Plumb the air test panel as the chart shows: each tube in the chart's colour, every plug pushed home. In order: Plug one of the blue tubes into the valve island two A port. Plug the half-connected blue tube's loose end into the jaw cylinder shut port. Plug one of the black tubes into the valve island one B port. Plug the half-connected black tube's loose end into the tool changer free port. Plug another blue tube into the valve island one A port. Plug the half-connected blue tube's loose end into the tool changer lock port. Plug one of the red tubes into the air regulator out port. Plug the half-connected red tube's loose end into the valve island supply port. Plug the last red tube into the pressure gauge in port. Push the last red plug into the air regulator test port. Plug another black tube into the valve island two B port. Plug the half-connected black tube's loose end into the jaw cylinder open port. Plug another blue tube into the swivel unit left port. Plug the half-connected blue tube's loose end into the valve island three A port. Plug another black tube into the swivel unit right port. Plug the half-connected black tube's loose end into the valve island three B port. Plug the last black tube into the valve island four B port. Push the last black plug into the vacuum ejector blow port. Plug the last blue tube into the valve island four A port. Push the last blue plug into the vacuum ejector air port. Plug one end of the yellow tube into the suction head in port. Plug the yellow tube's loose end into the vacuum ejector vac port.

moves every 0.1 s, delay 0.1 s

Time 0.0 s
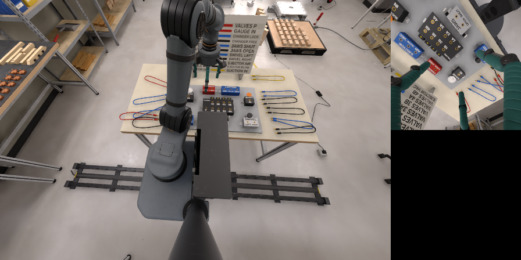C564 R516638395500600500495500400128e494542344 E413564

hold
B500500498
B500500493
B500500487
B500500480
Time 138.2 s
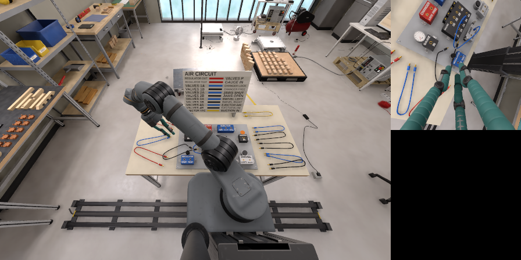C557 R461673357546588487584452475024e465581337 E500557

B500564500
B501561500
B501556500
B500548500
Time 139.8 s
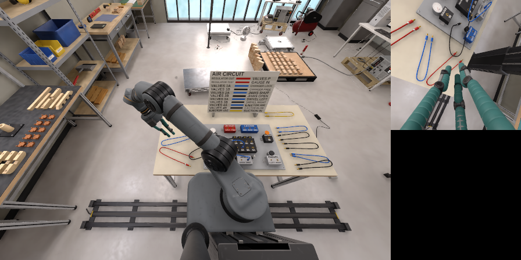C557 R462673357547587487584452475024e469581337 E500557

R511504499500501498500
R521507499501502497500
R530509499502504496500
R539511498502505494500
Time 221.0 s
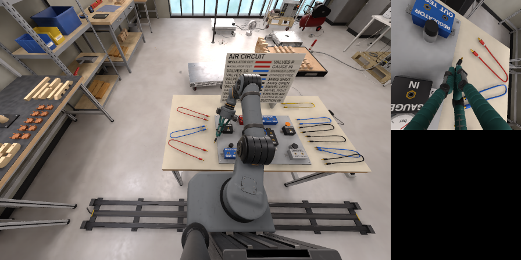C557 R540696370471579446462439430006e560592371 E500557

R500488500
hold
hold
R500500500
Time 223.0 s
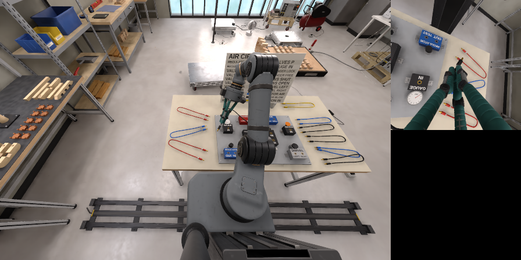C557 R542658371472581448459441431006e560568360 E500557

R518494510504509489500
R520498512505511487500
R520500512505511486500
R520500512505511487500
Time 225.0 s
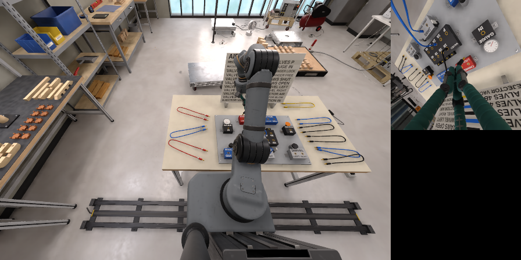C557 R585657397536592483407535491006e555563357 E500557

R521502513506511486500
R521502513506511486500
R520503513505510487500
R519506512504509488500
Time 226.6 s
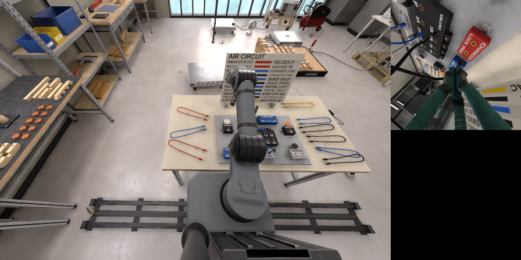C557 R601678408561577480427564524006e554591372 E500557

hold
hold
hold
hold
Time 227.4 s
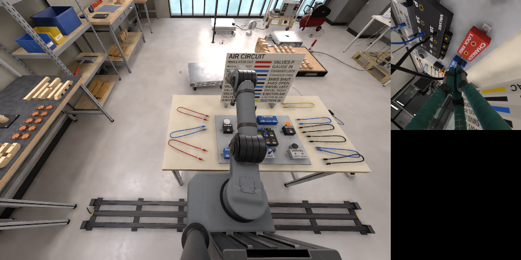C557 R601678408560577480427564524006e554591372 E500557

hold
hold
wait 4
R499503500499501499500
R499505500
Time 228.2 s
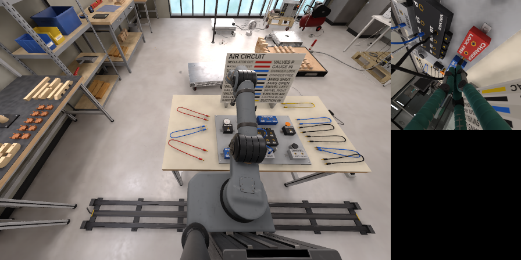C557 R601678408560577480427564524006e554591372 E500557

R499508500498501498500
R499510500497502498500
R500510500
R501508501
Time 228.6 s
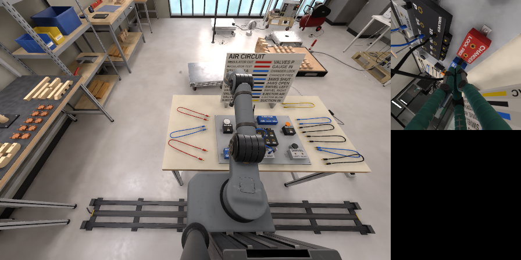C557 R601682408562575475429566523006e552599374 E500557

R503506500500500500500
R503505499
R502505500
R500505501
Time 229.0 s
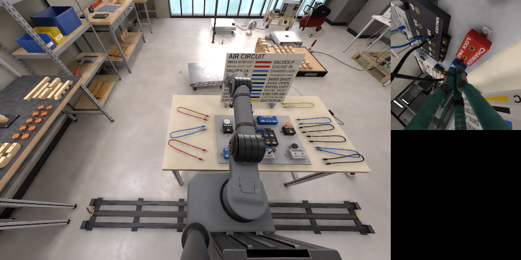C557 R601684408562575475429567523006e553601375 E500557

R500504500
R499503500
hold
hold
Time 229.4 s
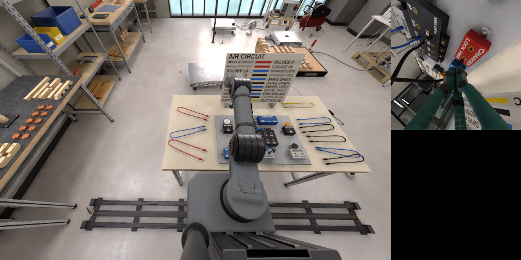C557 R602686408562574475429567523006e553603375 E500557

hold
hold
hold
hold
hold
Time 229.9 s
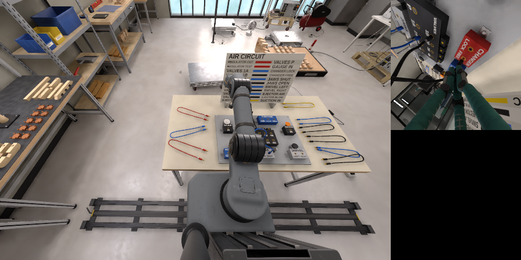C557 R601686408562574475429567523006e553603375 E500557

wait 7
R500502500
R500503500
R500505499
R500506499
R500506500
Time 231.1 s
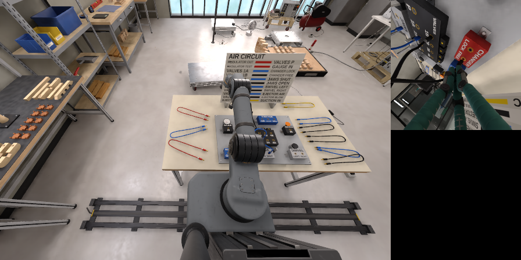C557 R601686408562574475429567523006e553603375 E500557

hold
R500503500
hold
hold
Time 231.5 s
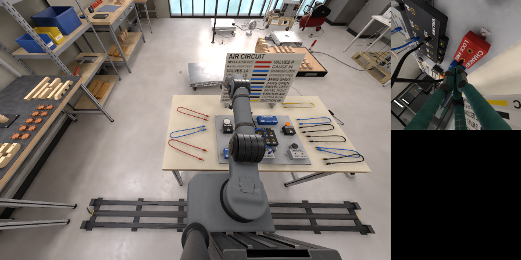C557 R601687408562574475429567523006e553604375 E500557

hold
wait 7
R500501500
R500500500500500500518
R500500500
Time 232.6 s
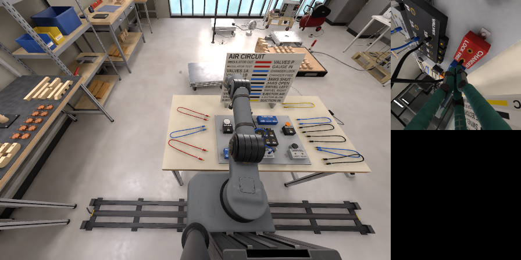C557 R601687408562574475429567523006e553604375 E500557

hold
hold
hold
hold
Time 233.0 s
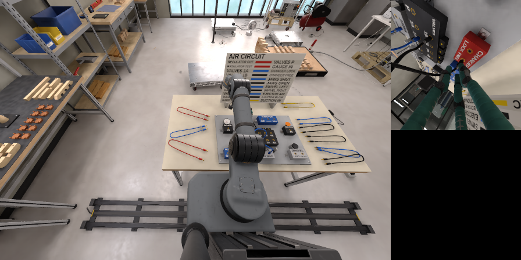C557 R601687408562574475429567523024e553604375 E500557

hold
R500500500500500501500
R499501500501500502500
R500502500502499504500
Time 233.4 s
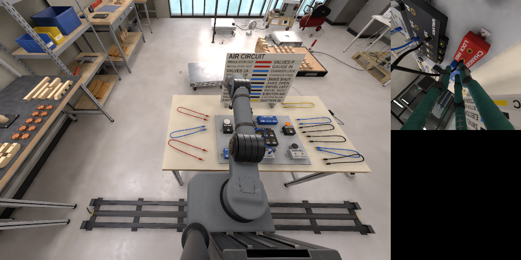C557 R601687408562575475429566523024e553603375 E500557

R500504500503499507500
R501505499504499509500
R502506500505499510500
R501506500505499510500
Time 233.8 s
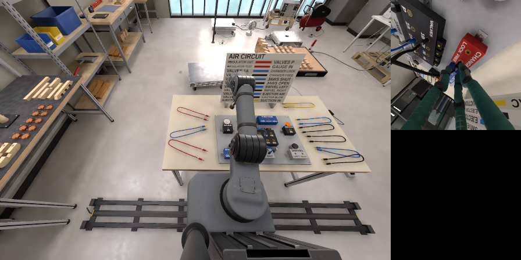C557 R601689408555581479423559525024e556597374 E500557

R502505500504500508500
R501503500503500506500
R501502500502500504500
hold
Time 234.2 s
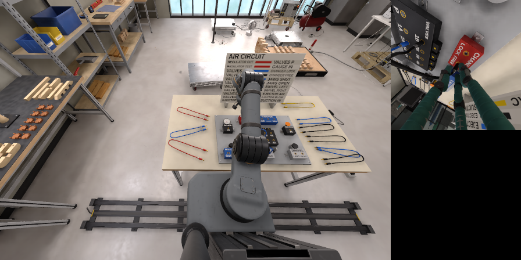C557 R602691408545588485417548527024e562592372 E500557

R500500500500500501500
hold
R500500500500499500476
hold
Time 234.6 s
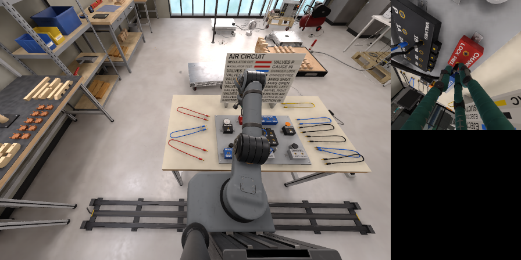C557 R602691408544589485416546528024e563591371 E500557

R500500500500500500500
hold
hold
R500501500
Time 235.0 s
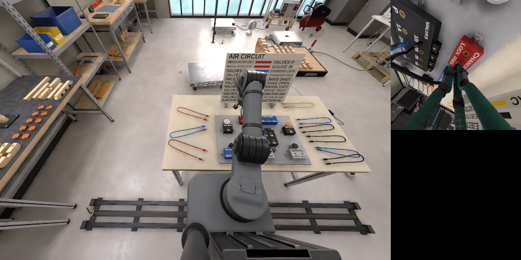C557 R602691408544589486416546528011e563591371 E500557

hold
hold
hold
hold
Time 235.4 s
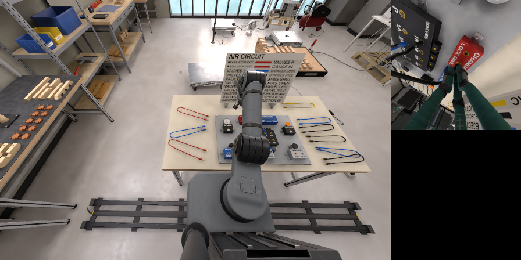C557 R602691408544589486416546528009e563591371 E500557

hold
hold
hold
hold
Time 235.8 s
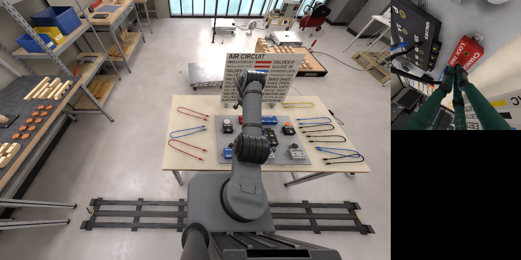C557 R602691408544589486416546527009e563591371 E500557

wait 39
R500502500
R500503500
R500506499
R500509499
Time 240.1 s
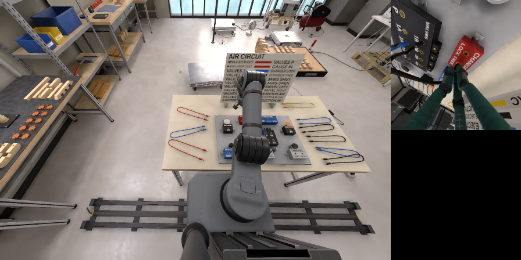C557 R602691408544589486416547527009e563591372 E500557

R500511498e505506500
R500513497
R500512497
R500511497
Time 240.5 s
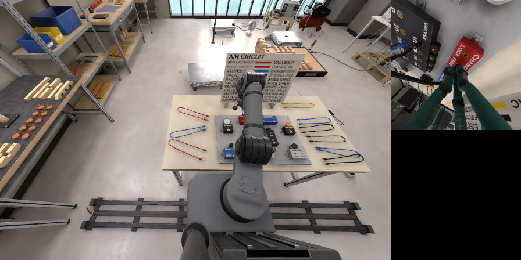C557 R602693408545588486416547527009e563592372 E500557

R500512497
hold
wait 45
R500511497
R500506498
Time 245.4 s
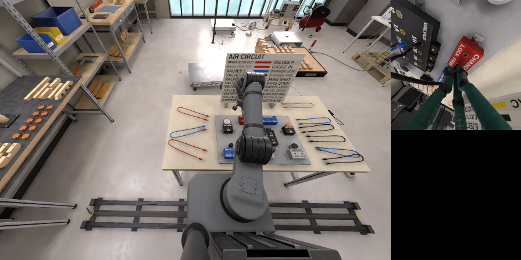C557 R602693409546588487416548527009e563593372 E500557

R500501499499501503515
R500500500
hold
hold
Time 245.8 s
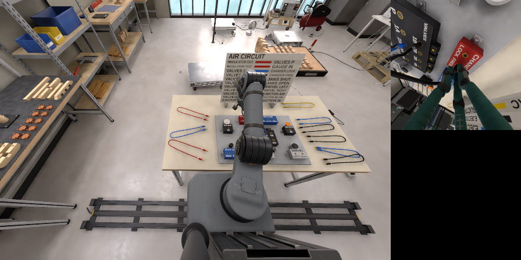C557 R601693408544589485416546527018e563592371 E500557

hold
hold
R500500500
R499498500
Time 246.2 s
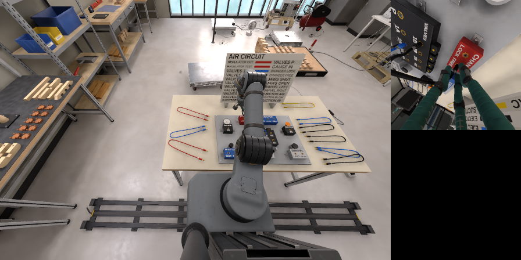C557 R602693408543589485415546528024e564592371 E500557

R498496501
R495493502
R493488502
R492482502
